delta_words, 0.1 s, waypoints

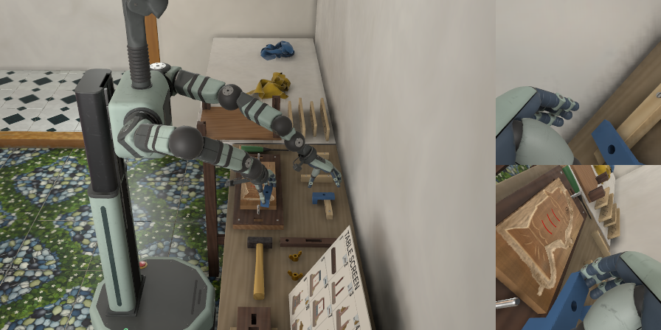R 60 1107 1535, 24 97 4, 20 -9 98, 72, tips 13 -2 105, 17 82 105, 3 83 105, -10 77 102. L 267 1141 1630, 8 100 -1, -100 8 2, 81, tips 13 11 103, 18 -89 104, 3 -90 105, -11 -90 102. Base. Camera 1217, 0 54 84, 100 0 0

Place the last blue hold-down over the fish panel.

R left 18 down 2 near 2 ccw 7 close 14t501529499i500482501m500490500r500500500 L right 5 down 8 near 2 tipright 1t500499500i500501500m500501500r500501500 B500500500
